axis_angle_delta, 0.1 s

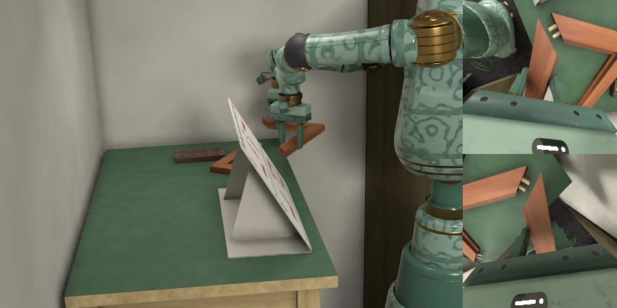R 540 -223 85, 0 0 -100, -16 -99 0, 44. L 457 -35 84, 0 0 -100, 99 -17 0, 44. Base. Camera -119 1900 765, 35 -88 -33, -93 -35 -5

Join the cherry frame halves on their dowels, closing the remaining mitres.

right position: 0.0 0.0 -2.7; rotation: 0.09 -0.91 -0.42 0.2; gripper: 3.4
left position: -0.1 -0.1 -2.7; rotation: 0.03 -0.46 -0.89 0.1; gripper: 3.4
